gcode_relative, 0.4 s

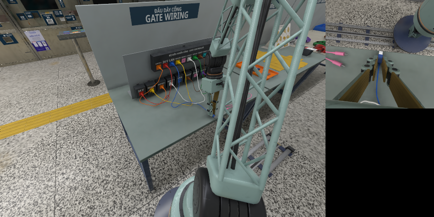R 393 -397 33, -29 0 -96, 1 100 0, 14. Base. Head -29 44. Camera 53 170 630, 62 -34 -70, -48 -88 0

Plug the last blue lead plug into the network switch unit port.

G91 G1 X14.2 Y-0.6 Z59.8 A0.3 B0.0 C16.3 S0.0
